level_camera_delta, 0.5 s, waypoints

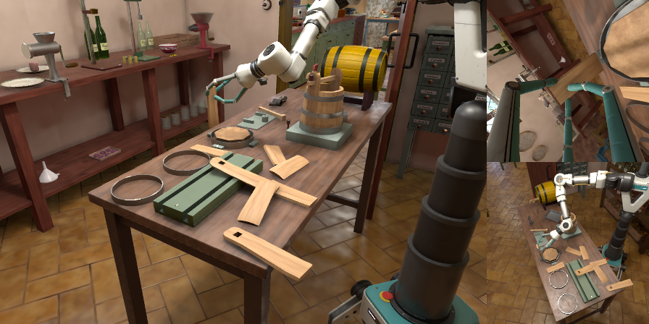R -106 352 1249, -72 54 43, -23 40 -89, 34, tips 0 -32 199, 5 3 194, -27 17 199. Base. Camera 517, 0 45 89, 100 0 0

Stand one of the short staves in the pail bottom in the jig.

R505512498500499500484t501514497i501500500m515482494 B500500500
